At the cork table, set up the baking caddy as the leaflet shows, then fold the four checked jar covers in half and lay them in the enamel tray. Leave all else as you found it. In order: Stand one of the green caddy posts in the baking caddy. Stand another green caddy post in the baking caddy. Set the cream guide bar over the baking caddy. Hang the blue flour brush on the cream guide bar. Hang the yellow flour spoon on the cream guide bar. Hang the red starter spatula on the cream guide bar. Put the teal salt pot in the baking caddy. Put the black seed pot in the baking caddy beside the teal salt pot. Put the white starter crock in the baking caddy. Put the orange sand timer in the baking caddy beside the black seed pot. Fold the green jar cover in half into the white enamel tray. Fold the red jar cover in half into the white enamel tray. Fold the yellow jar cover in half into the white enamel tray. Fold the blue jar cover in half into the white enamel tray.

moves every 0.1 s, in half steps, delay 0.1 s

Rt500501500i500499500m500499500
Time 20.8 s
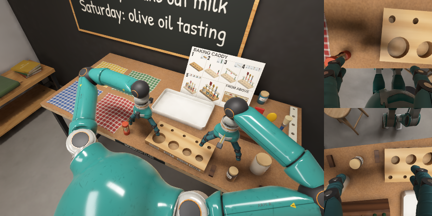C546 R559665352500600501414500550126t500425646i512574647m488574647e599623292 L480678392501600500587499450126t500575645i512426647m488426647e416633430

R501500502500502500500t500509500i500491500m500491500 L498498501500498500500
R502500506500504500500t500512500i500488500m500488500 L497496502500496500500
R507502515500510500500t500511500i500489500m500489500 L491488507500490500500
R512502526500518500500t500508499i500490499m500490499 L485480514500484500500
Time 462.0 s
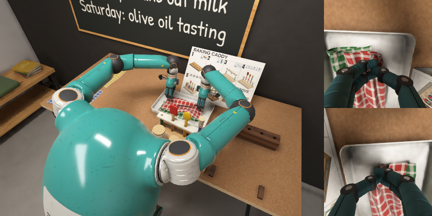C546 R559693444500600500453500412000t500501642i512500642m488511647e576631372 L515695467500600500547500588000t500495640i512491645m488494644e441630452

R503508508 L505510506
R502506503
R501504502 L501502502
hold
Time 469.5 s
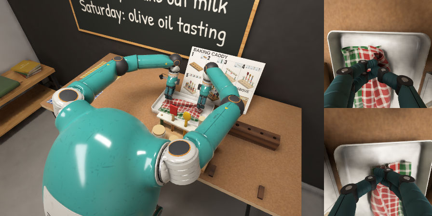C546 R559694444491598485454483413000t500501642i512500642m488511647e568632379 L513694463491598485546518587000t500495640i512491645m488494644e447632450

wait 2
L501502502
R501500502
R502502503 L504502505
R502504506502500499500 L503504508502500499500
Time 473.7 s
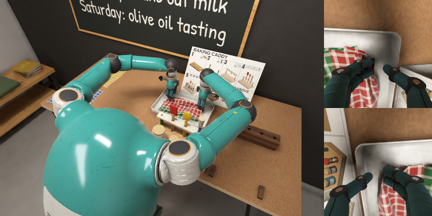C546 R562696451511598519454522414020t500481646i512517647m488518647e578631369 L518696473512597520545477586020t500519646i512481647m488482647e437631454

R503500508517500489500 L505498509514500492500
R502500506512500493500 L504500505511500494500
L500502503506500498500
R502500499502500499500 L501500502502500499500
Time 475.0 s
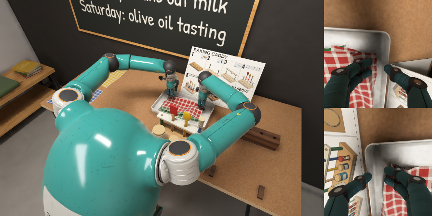C546 R564693454516595528456532416024t500479646i512520647m488520647e579630368 L520693476516595528544468584023t500521646i512480647m488480647e436629454

R494472502486500505500t500490500i500510500m500510500 L495470504488500507500t500510500i500490500m500490500
R487470500482500509500 L487470503485500509500
R482468499480500513500 L480468500480500513500
R479468496477500513500 L479466499477500513500
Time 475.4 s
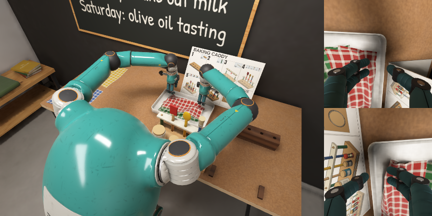C546 R562687454512598519454522414039t500471646i512527647m488527647e576627371 L519688476511597520545477586038t500528646i512474647m488473647e438626454

R478468494477500513500 L480468497477500513500
R481472495481500512500 L482472499479500512500
R488482497488500507500 L487480500486500508500
R494492499492500503500 L493490501494500505500
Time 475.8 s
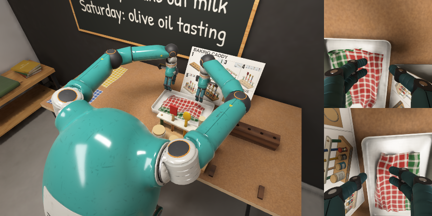C546 R557680452501600502453503412044t500469646i512530647m488530647e570624378 L514680476502600501547498588043t500531646i512471647m488470647e441623452

hold
R500498500
L500500500
hold
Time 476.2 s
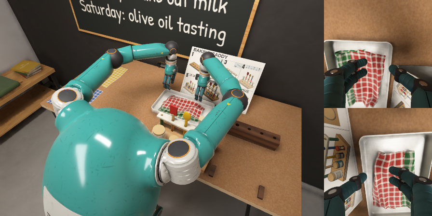C546 R556680452500600500453500412044t500469646i512530647m488530647e569624379 L513680476500600500547500588043t500531646i512471647m488470647e441623452

hold
B500501500
B500504500
B500508500
B500512500
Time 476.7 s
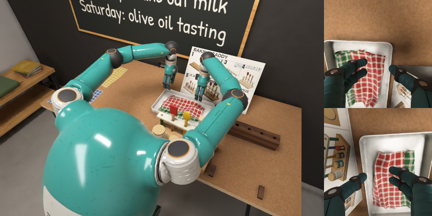C546 R556680452500600500453500412044t500469646i512530647m488530647e567624379 L512680476500600500547500588043t500531646i512471647m488470647e440623453

B500515500
B500518500
B500521500
B500523500
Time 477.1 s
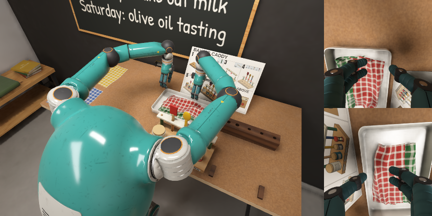C546 R550680456500600500453500412044t500469646i512530647m488530647e561624383 L506680480500600500547500588043t500531646i512471647m488470647e433623457

B500526500
B500528500
B500531500
B500533500
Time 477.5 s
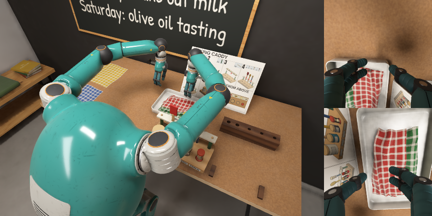C546 R541680461500600500453500412044t500469646i512530647m488530647e553624387 L497680485500600500547500588043t500531646i512471647m488470647e426623461

B500534500
B500535500
B500537500
B500538500
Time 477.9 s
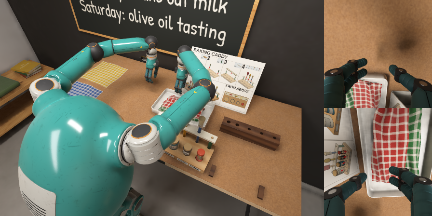C546 R528680468500600500453500412044t500469646i512530647m488530647e540624395 L484680492500600500547500588043t500531646i512471647m488470647e413623469

B500539500
B500539501
B500539501
B500538500
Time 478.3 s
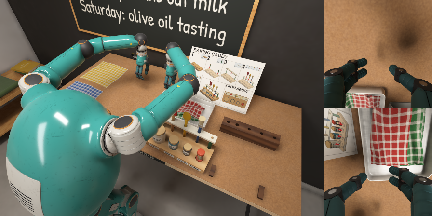C546 R511680478500600500454500411044t500469646i512530647m488530647e522624406 L467680502500600500547500588043t500531646i512471647m488470647e394623479

B500537500
B500537500
B500537500
B500535500
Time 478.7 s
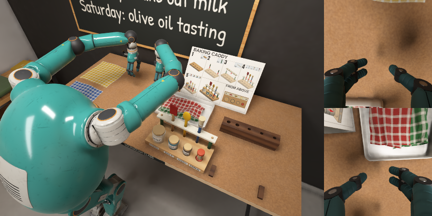C546 R497680486500600500453500411044t500469646i512530647m488530647e507624414 L453680510500600500547500588043t500531646i512471647m488470647e380623487

B500533500
B500531500
B500530500
B500527500
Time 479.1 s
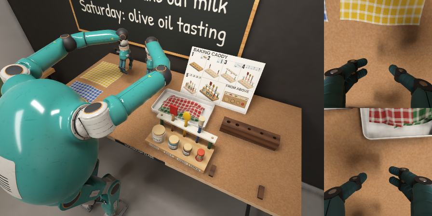C546 R484680493500600500453500411044t500469646i512530647m488530647e495624421 L441680517500600500547500588043t500531646i512471647m488470647e368623494

B500525500
B500522500
B500519500
B500516500
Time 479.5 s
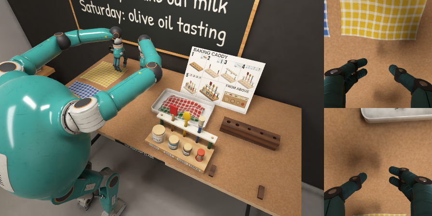C546 R475680498500600500453500411044t500469646i512530647m488530647e487624425 L431680522500600500547500588043t500531646i512471647m488470647e359623499

B500513500
B500509500
B500506500
hold
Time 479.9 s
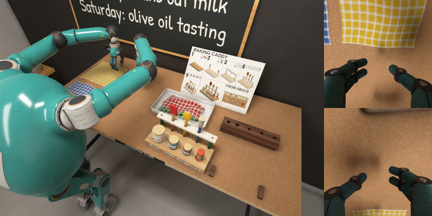C546 R471679501500600500453500411044t500469646i512530647m488530647e483624427 L427680525500600500547500588043t500531646i512471647m488470647e356623501

B500501500
B500501500
B500502500
B500503500
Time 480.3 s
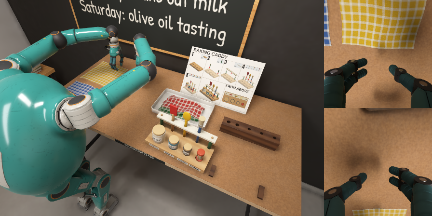C546 R470680501500600500453500411044t500469646i512530647m488530647e483624428 L427680525500600500547500588043t500531646i512471647m488470647e355623502

B500504500
B500505500
B500506500
B500507500
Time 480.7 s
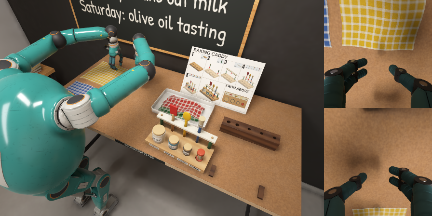C546 R468680502500600500453500411044t500469646i512530647m488530647e481624429 L425680526500600500547500588043t500531646i512471647m488470647e353623503

B500507500
B500507500
B500508500
B500509500
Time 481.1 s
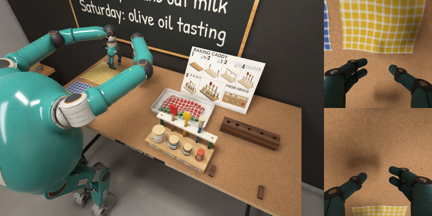C546 R466680504500600500453500411044t500469646i512530647m488530647e478624431 L422680527500600500547500588043t500531646i512471647m488470647e350623504

B500510500
B500510500
B500510500
B500510500
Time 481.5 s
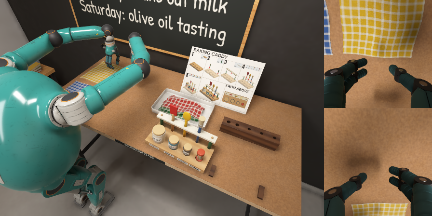C546 R462680506500600500453500411044t500469646i512530647m488530647e475624432 L419680529500600500547500588043t500531646i512471647m488470647e347623506

B500510500
B500511500
B500511500
B500511500
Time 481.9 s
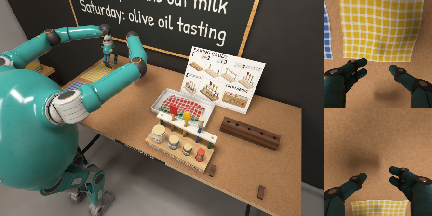C546 R458680508500600500453500411044t500469646i512530647m488530647e470624435 L414680532500600500547500588043t500531646i512471647m488470647e342623509

B500510500
B500510500
B500510500
B500510500
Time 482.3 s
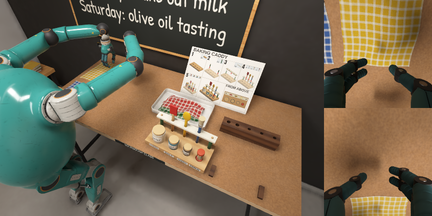C546 R454680510500600500453500411044t500469646i512530647m488530647e466624437 L410680534500600500547500588043t500531646i512471647m488470647e338623511

B500509500
B500508500
B500508500
B500508500
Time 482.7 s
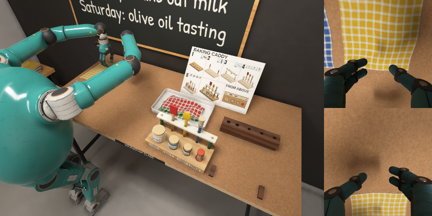C546 R451680512500600500453500411044t500469646i512530647m488530647e463624439 L407680536500600500547500588043t500531646i512471647m488470647e335623513

B500507500
B500506500
B500505500
B500504500
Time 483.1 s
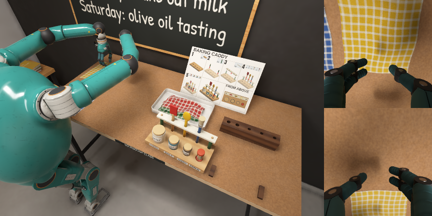C546 R448680514500600500453500411044t500469646i512530647m488530647e460624441 L404680537500600500547500588043t500531646i512471647m488470647e333623514

B500503500
hold
B500501500
hold
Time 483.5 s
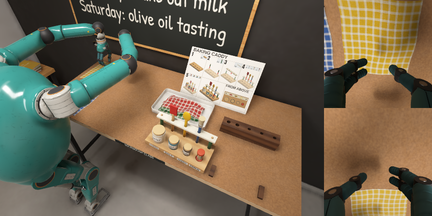C546 R447680514500600500453500411044t500469646i512530647m488530647e460624441 L404680538500600500547500588043t500531646i512471647m488470647e332623515

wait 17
R497500502 L497500502
R489502506 L489502506
R477506513 L476506511
R465508520 L463510521
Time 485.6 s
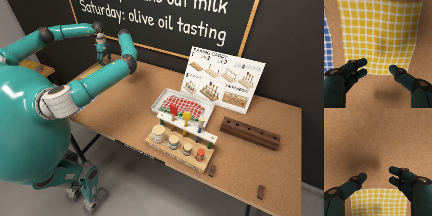C546 R446680515500600500454500411044t500469646i512530647m488530647e459624442 L403680539500600500547500588043t500531646i512471647m488470647e331623515

R453510524 L454512525
R448512528 L450512526
R448512528 L448510528
R450512526 L448512528
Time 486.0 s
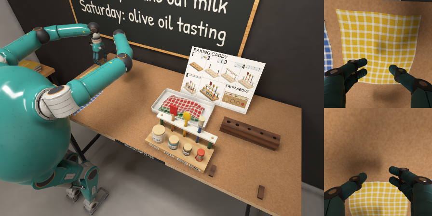C546 R435682521500600500454500411044t500469646i512530647m488530647e450626449 L392682544500600500547500588043t500531646i512471647m488470647e320624518

R450512526 L451512528
R450512526 L451512528
R452514527 L452512527
R458514525 L457514523502500499500
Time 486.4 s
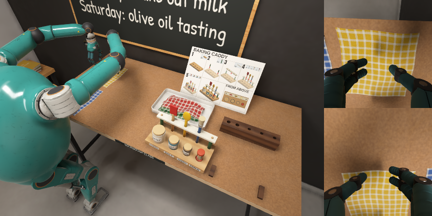C546 R424685526500600500453500412044t500469646i512530647m488530647e439628454 L381685550500600500547500588043t500531646i512471647m488470647e311625520

R466516519502500499500 L466518519
R475518514 L475518514
R482520509 L481518512
R486518508 L486516508
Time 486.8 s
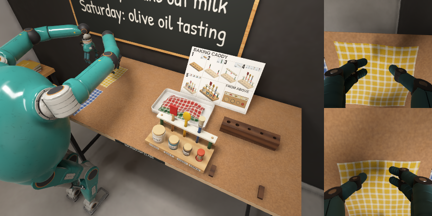C546 R418689530501600500453501412044t500469646i512530647m488530647e432630457 L374689554501600501547499588043t500531646i512471647m488470647e306627520

R489512506 L489510506
R495506504 L494506502
R498502501
hold
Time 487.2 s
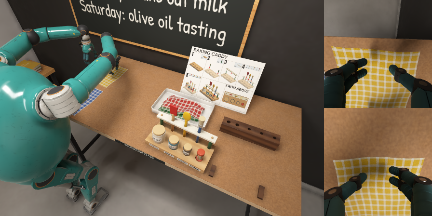C546 R416691531501600501453501412044t500469646i512530647m488530647e430631458 L372691555501600501547499588043t500531646i512471647m488470647e305628520

hold
R500502500 L500502500
R500506500 L500506500
R500512500 L500514500
R500518500 L500522500
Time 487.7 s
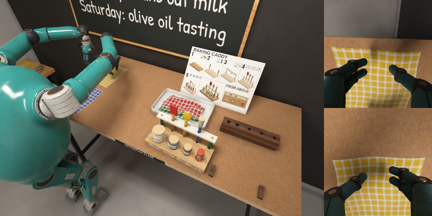C546 R416692531501600501453501412044t500469646i512530647m488530647e430632458 L372692555501600501547499588043t500531646i512471647m488470647e305628520

R502524499 L499526498
R502526499 L499528498
R500526500 L499528498
R500522500 L499526498
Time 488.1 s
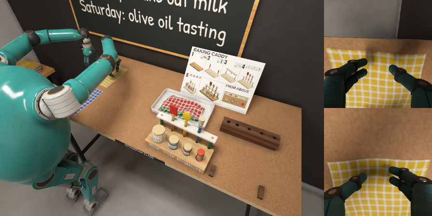C546 R416697531501600501453501411044t500469646i512530647m488530647e429635458 L372698555501600501547499588043t500531646i512471647m488470647e305631520

R500518500 L500520500
R500514500e498500501 L500516500
R500512500e500498500 L500512500
R500510500e500502500 L500512500
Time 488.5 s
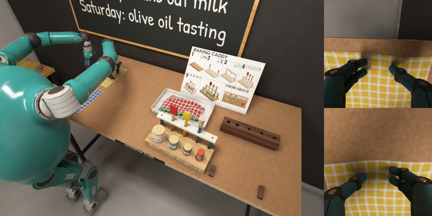C546 R416700531501600501453501412044t500469646i512530647m488530647e429636458 L372701555501600501547499588043t500531646i512471647m488470647e306633520

R500510500e497506500 L502510499
R500510500 L502510499
R500512500 L500510500i500499500
L500510500i500499500
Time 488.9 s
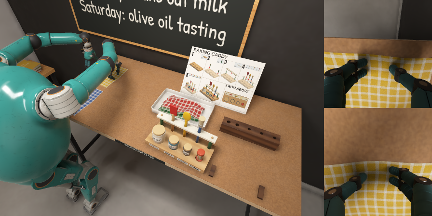C546 R416701531501600501453501412044t500468646i512529646m488530646e428636458 L372703555501600501547499588043t500531646i512471647m488471647e306634520

Lm500499500
Ri500501501 Li500498500
hold
Ri500502501 Lm500498501
Rt500505500i500497501m500497501 Lt500495500i500502501m500503501
Rt500513500i500489501m500489501 Lt500489500i500510501m500511501
Rt500512497i500492499m500492499 Lt500492500i500507501m500508501
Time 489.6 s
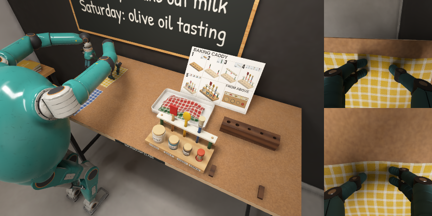C546 R416701531501600501453501412042t500469646i512529646m488529647e428636458 L372703555501600500547499588040t500529646i512472646m488471646e306634520

Rt500523492i500482495m500482495 L502510503t500489496i500509498m500509498
Rt500529486i500473490m500473490 Lt500478491i500519494m500520494
Rt500523489i500477492m500477492 Lt500472486i500525491m500526491
Rt500488507i500505504m500505504 Lt500479490
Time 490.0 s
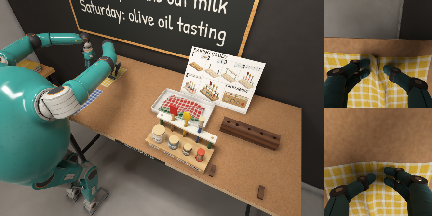C546 R416702531500600500454500411005t500492639i512515643m488513643e428637458 L372703554500600500547500588019t500515642i512478645m488480645e306634520

Rt500482509i500512506m500512506 Lt500490496i500514496m500511496
Rt500483508i500513506m500513506 Lt500495500i500508499m500507499
Rt500491503i500512504m500512504 Lt500500502i500504500m500502500
Rt500493503i500511504m500511504 Lt500504503i500501501m500500501
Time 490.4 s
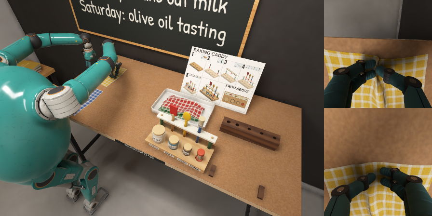C546 R416702531501600501453501412011t500485644i512513645m488513645e428636458 L372704555501600501547499588000t500505640i512489644m488490644e306634520

R501502502500500500500i500511504m500511504 L501502502
Rt500493503i500511504m500511504 Lt500502502
R500504500t500495501i500510503m500510503
Rt500500499m500508502 Li500502500m500501500
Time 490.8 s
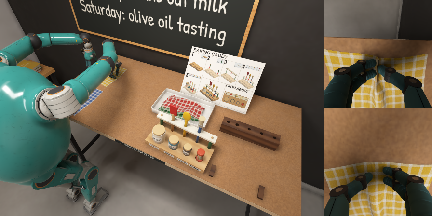C546 R417701532501600501453502412023t500479647i512518647m488518647e428636458 L372704555501600501547499588002t500508643i512489644m488490644e306634520

Rt500502499 Lt500499500
Rt500503499 Lt500510503i500494503m500492503
Rm500505501 Lt500511503i500492503m500490503
Ri500506501 Lt500510502i500490503m500489503
Ri500505501m500504501 L499504498t500507501i500490502m500490502
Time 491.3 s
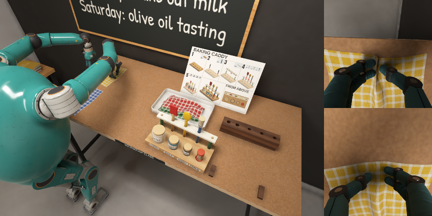C546 R417701532501600501453502412023t500481645i512520647m488521648e428636458 L372703555501600501547499588011t500515645i512487645m488486646e306634520

Rm500503501 Lt500506501m500491502
Ri500504501 Li500491502m500491502
Rm500502500 Lt500501500
Ri500503501 Li500493502
